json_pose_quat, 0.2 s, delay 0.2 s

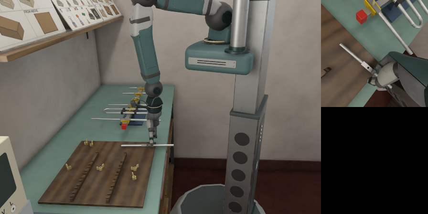R 252 274 38, -25 55 -80, 33 -73 -60, 5, tips 15 32 125, 15 61 126, 6 43 74. Base. Camera -258 1147 623, 43 -82 -39, -89 -46 -3
{"arm": {"position": [0.252, 0.274, 0.038], "rotation": [0.310, -0.926, -0.203, 0.068], "gripper": 0.005, "thumb": [0.015, 0.032, 0.125], "index": [0.015, 0.061, 0.126], "middle": [0.006, 0.043, 0.074]}, "base": [0.000, 0.000, 0.000]}

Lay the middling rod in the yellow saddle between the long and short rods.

{"arm": {"position": [0.247, 0.266, 0.046], "rotation": [0.309, -0.926, -0.206, 0.070], "gripper": 0.006, "index": [0.015, 0.063, 0.126]}}
